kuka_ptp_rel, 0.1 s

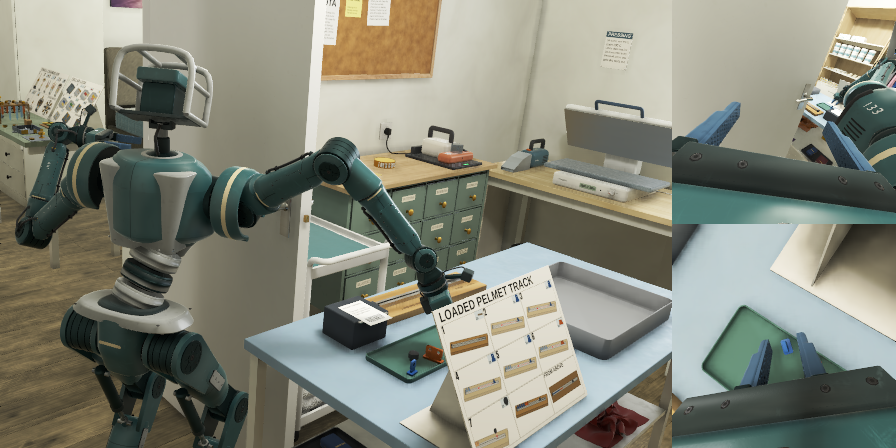R joints 24 129 -93 92 -50 11 21, 89 -778 68, 17 -48 -86, -95 -33 0, 34. L joints 1 44 54 133 -46 83 -21, 273 268 337, 36 -93 -7, -93 -36 3, 110. Torso joints 320. Base. Camera -1401 -961 796, 90 31 -31, 35 -93 8

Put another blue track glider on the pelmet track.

R: PTP_REL {A1 1.43, A2 0.01, A3 -0.47, A4 -0.08, A5 -0.43, A6 0.36, A7 -1.21}
